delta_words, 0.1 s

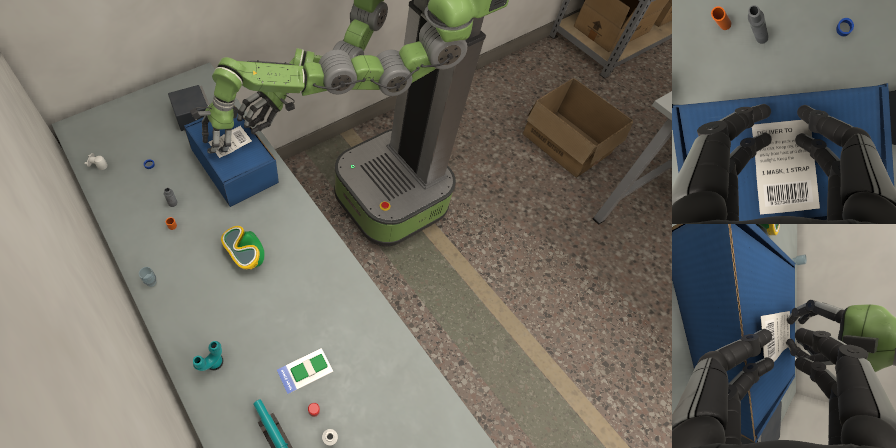R -260 1221 1151, -67 40 -63, -34 -91 -22, 24, tips 18 -20 146, 18 20 147, -18 20 146, -18 -20 146. L -361 1241 1086, -33 93 -16, -45 0 90, 28, tips 18 22 147, 18 -22 147, -18 -22 147, -18 22 147. Base. Camera 1378, 1 84 54, 100 -1 0

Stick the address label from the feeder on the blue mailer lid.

R right 6 down 1 away 4 tipaway 0 open 1t500500500i500500500m500500500r500500500 L down 11 tipaway 0 close 1t500500499i500500500m500499501r500502501 B500500500
